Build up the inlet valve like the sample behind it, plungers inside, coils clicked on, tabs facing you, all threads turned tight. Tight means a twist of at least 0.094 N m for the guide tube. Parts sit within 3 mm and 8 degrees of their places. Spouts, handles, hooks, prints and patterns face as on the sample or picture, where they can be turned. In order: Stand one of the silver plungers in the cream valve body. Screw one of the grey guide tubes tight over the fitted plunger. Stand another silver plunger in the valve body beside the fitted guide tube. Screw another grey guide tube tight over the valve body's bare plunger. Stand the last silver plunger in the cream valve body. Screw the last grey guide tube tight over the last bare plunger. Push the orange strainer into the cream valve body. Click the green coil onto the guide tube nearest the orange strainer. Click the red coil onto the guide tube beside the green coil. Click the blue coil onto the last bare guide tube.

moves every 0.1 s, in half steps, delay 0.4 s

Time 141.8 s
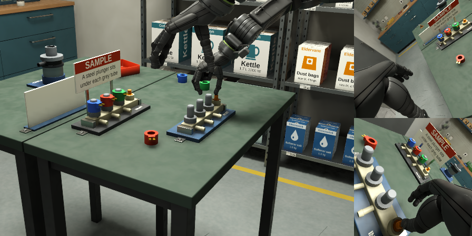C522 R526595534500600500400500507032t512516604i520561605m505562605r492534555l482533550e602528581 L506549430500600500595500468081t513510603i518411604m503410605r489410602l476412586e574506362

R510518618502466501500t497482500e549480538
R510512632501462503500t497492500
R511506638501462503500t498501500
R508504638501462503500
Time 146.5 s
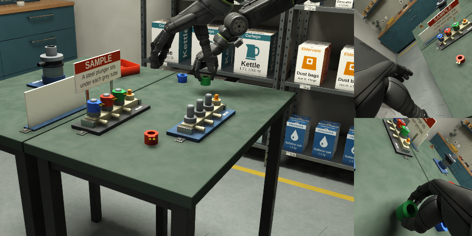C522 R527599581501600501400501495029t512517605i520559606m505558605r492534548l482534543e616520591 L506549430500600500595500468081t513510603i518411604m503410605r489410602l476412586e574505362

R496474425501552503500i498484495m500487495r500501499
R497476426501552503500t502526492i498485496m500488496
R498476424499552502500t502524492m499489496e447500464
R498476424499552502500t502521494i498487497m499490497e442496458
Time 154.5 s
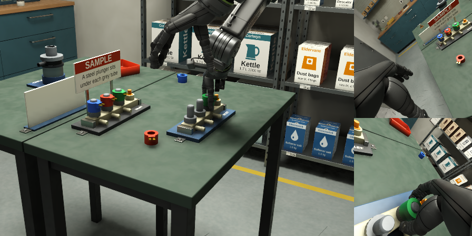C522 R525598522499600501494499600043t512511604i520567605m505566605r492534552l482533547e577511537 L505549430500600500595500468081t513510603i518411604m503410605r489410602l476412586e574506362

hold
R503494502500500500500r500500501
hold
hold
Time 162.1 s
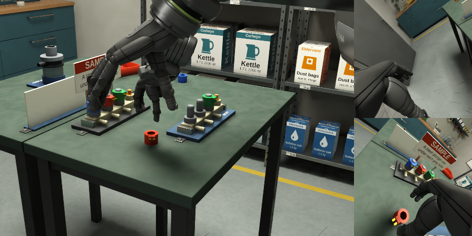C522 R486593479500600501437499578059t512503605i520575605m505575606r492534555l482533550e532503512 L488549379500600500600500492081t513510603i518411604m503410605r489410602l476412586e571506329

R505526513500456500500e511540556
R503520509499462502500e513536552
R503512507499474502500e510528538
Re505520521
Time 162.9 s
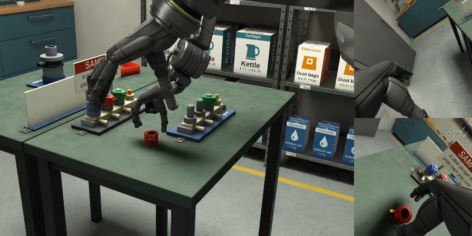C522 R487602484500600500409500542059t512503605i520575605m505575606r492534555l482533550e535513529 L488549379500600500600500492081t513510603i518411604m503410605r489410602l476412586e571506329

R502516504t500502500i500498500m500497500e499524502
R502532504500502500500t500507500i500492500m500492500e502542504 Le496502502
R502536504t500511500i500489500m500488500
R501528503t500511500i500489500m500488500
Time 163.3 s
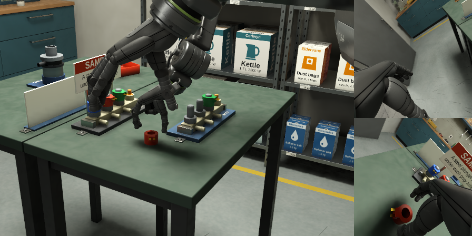C522 R487603484500600500409500541059t512503605i520575605m505575606r492534555l482533550e535514530 L488549379500600500600500492081t513510603i518411604m503410605r489410602l476412586e571505329

Rt500510500i500489500
Rt500509500i500494500m500494500
Rt500503500i500495500m500496500
Rt501506498i499496499m500495498
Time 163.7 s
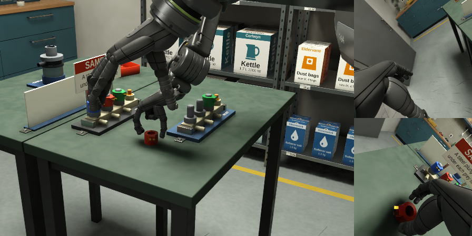C522 R487607484500600500409500542040t512512605i520565606m505564606r492534555l482533550e535519530 L488549379500600500600500492081t513510603i518411604m503410605r489410602l476412586e571506329

Rt502523493i498487496m499488495r500500498l500500498
R503494502500498500500t504537484i498481493m499482491
R503470502500488500500t505540482i498480493m499481491r500500497
R503440502500476500500t505541480i498479492m500479491l500500498
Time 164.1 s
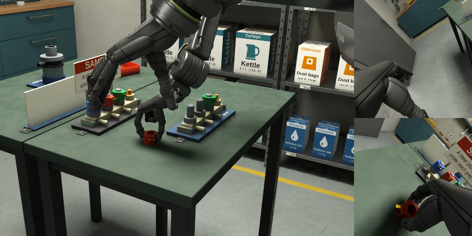C522 R487608484500600500409500542030t512516605i520559606m505560606r492534555l482533550e535520530 L488549379500600500600500492081t513510603i518411604m503410605r489410602l476412586e571506329

R503414502499464502500t505540481r500500498e521454551
R505402503499456502500t504536484i497481493m499481492r500500498l501500498e529450561
R515408513500452500500t503529489i496485496m497484494r500500498l501501498
R529424525500448500500t504521494i496490498m498488496r500500498
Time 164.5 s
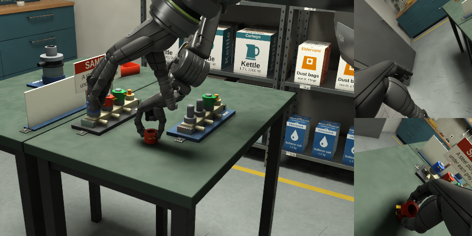C522 R487605484500600500407500537026t513519604i521557605m505558605r492534553l482533548e536517532 L488549379500600500600500492081t513510603i518411604m503410605r489410602l476412586e571506329

R556446545500448500500t503515496i497492498m500491497r500500498l500500498e565470597
R582462565498446499500t503511498i498494498m500493498r500500498l500500498e589488618
R602474581498448499500t501508499i499495499m500494499e611510628
R613482591498448499500t500506499i500496499m500496499r499501499l500501499e631520627
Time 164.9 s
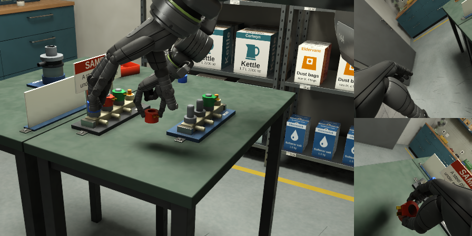C522 R488591486500600500401500513027t512519604i521558605m505559605r492534550l483534545e541509542 L488549379500600500600500492081t513510603i518411604m503410605r489410602l476412586e571506329

R614490589500448500500t500513497i500494499m500494498e647534621
R608496583500448500500t501521495i499490498m500491497r499502500e652542603
R589502568500452500500t502528491i498487496m500487495r500501500e633536575
R567508550500458500500t503530489i498485495m500486494r500501499e603526551
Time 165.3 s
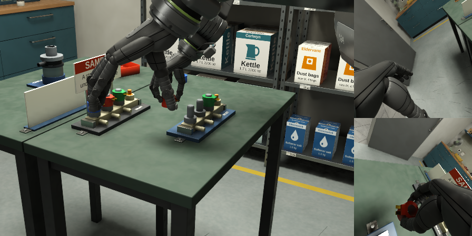C522 R501586497500600500401500484029t513516605i520558605m505558606r492534549l482534543e556509562 L488549379500600500600500492081t513510603i518411604m503410605r489410602l476412586e571506329

R541508532500472500500t503529490m499485494r500501499
Rt502527491i498486496m499486495
Rt502525492i498487496r500501499
Rt502521494i498489497m500489496l500500499
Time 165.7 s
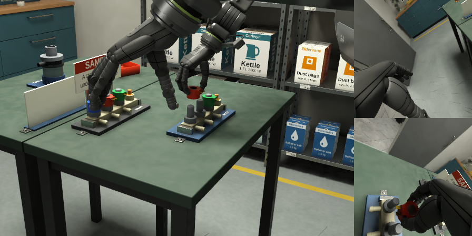C522 R516585508499600500409499459027t513518604i520557605m506558605r492535548l482535543e577514576 L488549379500600500600500492081t513510603i518411604m503410605r489410602l476412586e571506329

Rt501516496i498492498m500491497
Rt501512498i499494499m500493498
Rt501509498i499495499m500495498
Rt501510498
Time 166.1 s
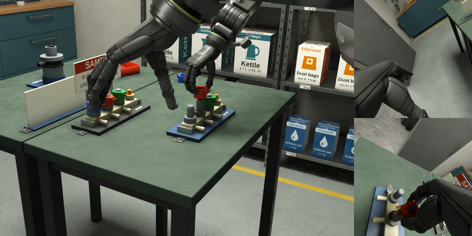C522 R518586510499600500412499453027t513518604i520557605m505558606r492536547l482535543e582515577 L488549379500600500600500492081t513510603i518411604m503410605r489410602l476412586e571506330

R503500499t501514497i499494498m500494498
Rt501519496i499491498m500491498l500500501
R504500498t502527492i498487496m499487496
Rt503530490i498485496m499485495
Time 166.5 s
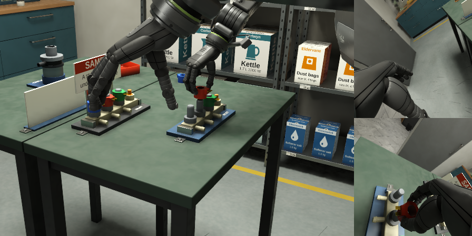C522 R518586510499600500412499453029t513517604i520557606m506558605r492536547l482535542e582515577 L488549379500600500600500492081t513510603i518411604m503410605r489410602l476412586e571506329

Rt503527491i498486496m499486494
Rt502524493i498488497m500487495
Rt502521494i498489497m500489496
Rt501517496i499491498m500491497
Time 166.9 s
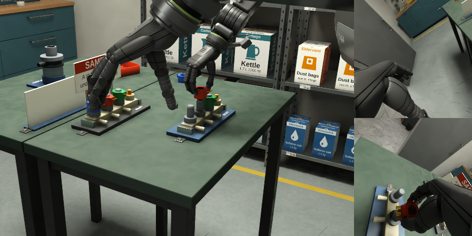C522 R519587510500600500412500453027t513518604i520557605m505558606r492536547l482535543e582515577 L488549379500600500600500492081t513510603i518411604m503410605r489410602l476412586e571506330

R500500500500502500500t501511498i499494499m500494498l500500499
R500504500500508500500t501509499i500496499m500495499
R500508500500512500500t500507499m500496499r500500501l501500501
R501512498t500506499i500497499m500497499r500499502
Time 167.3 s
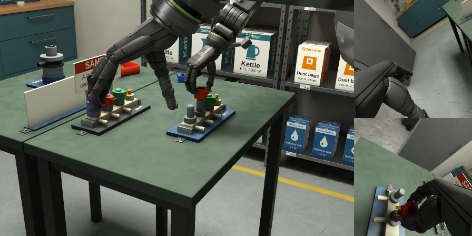C522 R519587510500600500412500453028t513517605i520557606m505558606r492536547l482535543e581515577 L488549379500600500600500492081t513510603i518411604m503410605r489410602l476412586e571506330

R503520499i499497499l501499502
R503528499t501510498i499496499m500495498r500499502l500499502
R503534499t501515497i499494499m500493498l500500501
R503538499t502521495i499491498m500490497r500500499l500501500
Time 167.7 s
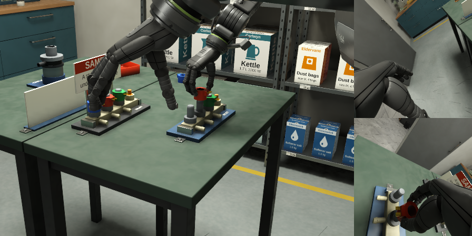C522 R518588510500600500410500457029t512516605i520557606m505558606r492536548l482535543e581516577 L488549379500600500600500492081t513510603i518411604m503410605r489410602l476412586e571506330

R503536499t502525493i498488497m499488496r500501498l500501499
R502528501t502524493l500501498
R502522501t502520495i498490497m499490496
R503516499t501518496i499491498r500500499
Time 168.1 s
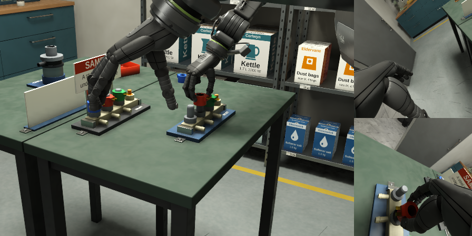C522 R518593510500600500409500458028t513517605i520557606m506558606r492535550l482534545e579518577 L488549379500600500600500492081t513510603i518411604m503410605r489410602l476412586e571506330

R503518499t501516496i499493498m500492497
R502522501t501515497m500493498
R503522502
R503520502t503523494i499491497m500491497
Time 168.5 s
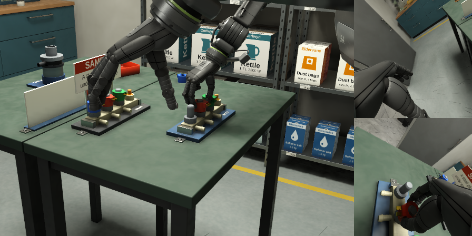C522 R518596510499600500409499458027t513517605i520556605m505557605r492536548l482535543e578520576 L488549379500600500600500492081t513510603i518411604m503410605r489410602l476412586e571506329

Rt503531490i499487496m500487496
R502514504t504533489m500486495
Rt504534487i498486495m500485494
Rt503532488i497485495m500484494
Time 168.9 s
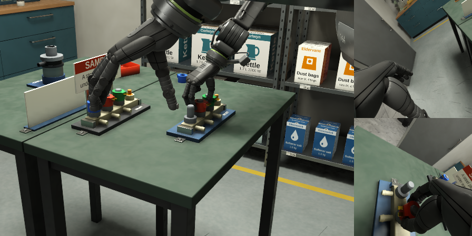C522 R518597510499600500409499458027t512517604i520556605m505557605r492536547l482535543e578521576 L488549379500600500600500492081t513510603i518411604m503410605r489410602l476412586e570506330

Rt503530490i498487496m500485495
R502510504t501516497i499493499m500492498
R502502504t500501500i501500500m499500500
R503500502499504497500t500501500
R503500502500510500500t500501500
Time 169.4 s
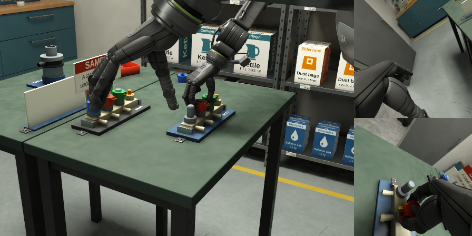C522 R518598510499600500409499458026t512517604i520555605m505557605r492536547l482535543e578521576 L488549379500600500600500492081t513510603i518411604m503410605r489410602l476412586e570506330

R503498502500512500500m500499500
R503498502
Rt501508499i499498500m501498500r500498508l501498507
Rt501516497i498494499m500494498r500498506l501498505
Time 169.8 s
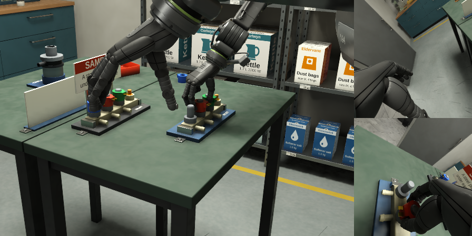C522 R518598510500600500409500459030t512515605i521557605m505558605r492536547l482535543e578521576 L488549379500600500600500492081t513510603i518411604m503410605r489410602l476412586e571506330

Rt502522494i498490497m500490496r500500502l500499502
Rt502520495i498491497r500500498l500500498
Rt501516497i499492498m500492498
Rt500508499i499496499m500496499r500499500l501500500
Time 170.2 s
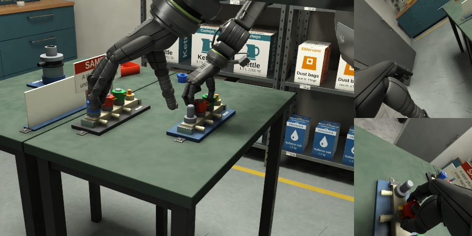C522 R518597510500600500407500463029t512516605i521557605m505559605r492534551l482534546e578521576 L488549379500600500600500492081t513510603i518411604m503410605r489410602l476412586e571506329

Rt499500500i500500501m500500501r500500502l500500501
Rt500499500i500501500m500501500
Rt500499500i500502500m500502500l500500501
Rt500498500i500502500m500502500
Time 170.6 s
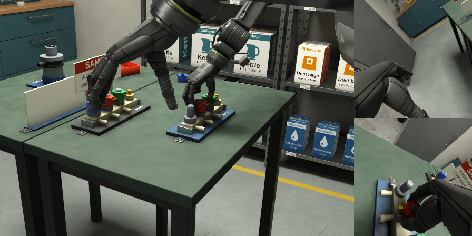C522 R518597510500600500407500463028t513517605i520557605m505558605r492534551l482533546e578521576 L488549379500600500600500492081t513510603i518411604m503410605r489410602l476412586e571506329

Rt500498500i500503500m500503500
Rt500495500i500508500m500506500r500500501l500500501
Rt500497500r500500502
Rl500499502
Ri499502500r500500502l500500501
R502492501t500501500l500500501
R502480501l500500501
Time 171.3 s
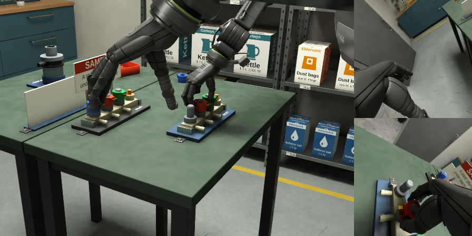C522 R518597510500600500407500463039t513512605i521563606m505564605r492534553l482533548e578521576 L488549379500600500600500492081t513510603i518411604m503410605r489410602l476412586e571506330

R503466502
R503458502
R503462502e507476504
Re500482500
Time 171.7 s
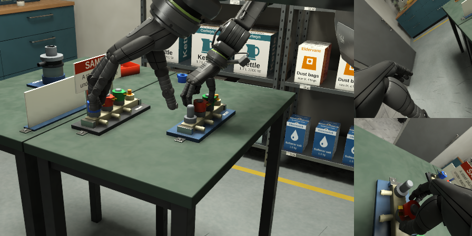C522 R518597510500600500407500463042t513512605i520567605m505566605r492534555l482533549e578521576 L488549379500600500600500492081t513510603i518411604m503410605r489410602l476412586e571506330

hold
hold
R502498501
hold
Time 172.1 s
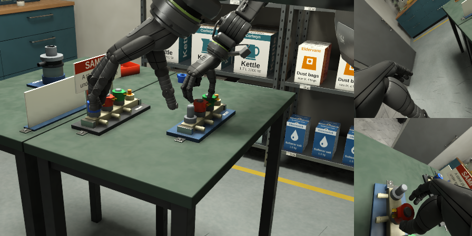C522 R519591510500600500407500463042t513512605i520567605m505566605r492534555l482533550e580518577 L488549379500600500600500492081t513510603i518411604m503410605r489410602l476412586e571506329

hold
Rt500505500i500495500m500495500
R502500501
R502502501t500505500i500495500m500495500
R502504501t500505500i500494500m500495500
R503508499t500505500m500495500
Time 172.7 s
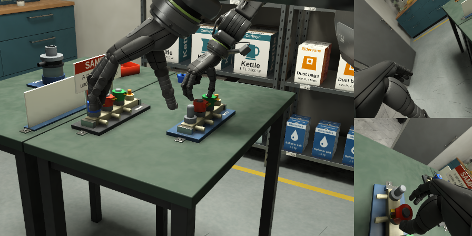C522 R518590510500600500407500463042t513512605i520567606m505566605r492534555l482533550e580517577 L488549379500600500600500492081t513510603i518411604m503410605r489410602l476412586e571506329

R503510499t500505499i500497499m500497499
R503512499t501518495i499491498m500491497r500500498l501500499
R502512501t500501500i500499500m500499500r499500500l501500500
R502514501m500501501
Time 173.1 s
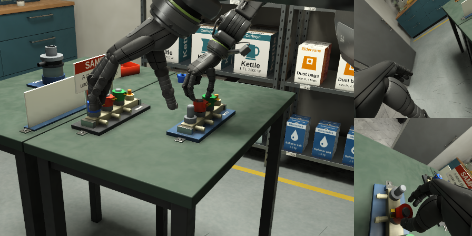C522 R518591511500600500407500463029t513518605i520560606m505560605r492534555l482533550e580518577 L488549379500600500600500492081t513510603i518411604m503410605r489410602l476412586e571506329

R502518501t500497501r500500501l500500501
R502524501
R503526502499500497500t500496501i501502501m500505502
R502526504m501506502
